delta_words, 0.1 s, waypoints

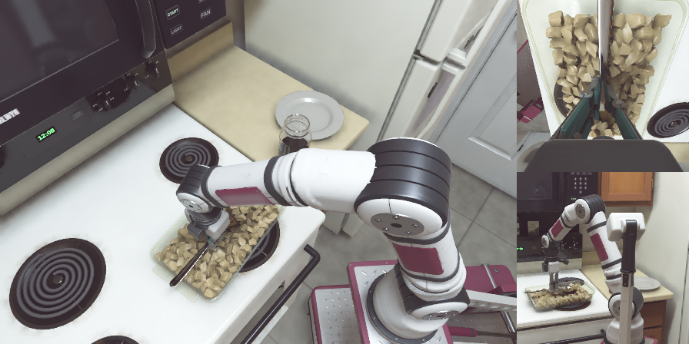R -110 780 363, -2 100 8, -82 -6 57, 9. Camera 1780, 0 81 58, 100 0 0

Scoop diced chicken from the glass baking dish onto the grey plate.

R left 3 up 29 near 9 tipaway 11 ccw 2 tipright 7 close 8
